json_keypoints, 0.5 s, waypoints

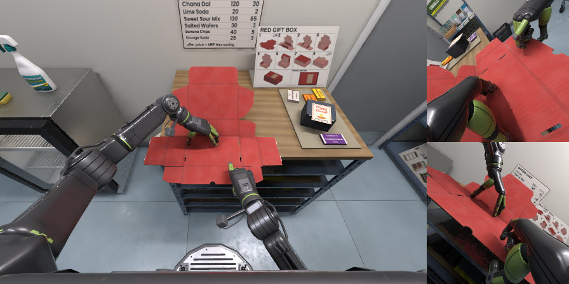R 386 -71 844, 49 11 -87, 84 20 50, 28, tips 16 17 106, 16 76 107, 6 44 75, -10 40 66, -22 39 60. L 541 45 866, 0 -2 -100, 1 100 -2, 96, tips 15 12 123, 21 -104 125, 4 -106 125, -13 -107 121, -28 -104 102. Base. Head 0 52. Camera 98 -1 1437, 62 0 -78, -1 -100 0
{"right": {"points": [327.9, -84.8, 948.3, 366.4, -75.9, 832.5, 406.5, -66.5, 856.4], "thumb": [16.4, 17.4, 106.4], "index": [16.2, 76.2, 107.3], "middle": [6.2, 43.9, 74.7], "ring": [-9.9, 40.1, 66.2], "little": [-21.7, 39.2, 59.9]}, "left": {"points": [541.0, 46.7, 986.1, 541.5, 102.7, 865.1, 540.1, -13.3, 867.1], "thumb": [14.7, 12.2, 122.9], "index": [20.7, -104.3, 124.7], "middle": [4.1, -106.1, 125.3], "ring": [-12.6, -106.6, 121.4], "little": [-28.2, -104.5, 102.2]}, "base": [0.0, 0.0, 0.000], "head": [-0.006, 0.901]}

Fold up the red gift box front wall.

{"right": {"points": [350.2, -85.1, 949.6, 387.3, -75.9, 833.4, 427.3, -66.9, 856.5], "thumb": [16.5, 17.5, 106.3], "index": [15.6, 76.2, 107.5], "middle": [6.2, 43.7, 75.2], "ring": [-9.7, 40.4, 66.7], "little": [-21.2, 38.4, 61.1]}, "left": {"points": [539.7, 46.6, 970.8, 540.1, 103.1, 850.1, 538.9, -12.9, 851.5], "thumb": [14.7, 12.3, 122.9], "index": [20.7, -105.4, 124.5], "middle": [3.5, -106.3, 125.4], "ring": [-12.5, -106.0, 121.4], "little": [-28.0, -104.1, 101.8]}, "base": [0.0, 0.1, 0.000]}
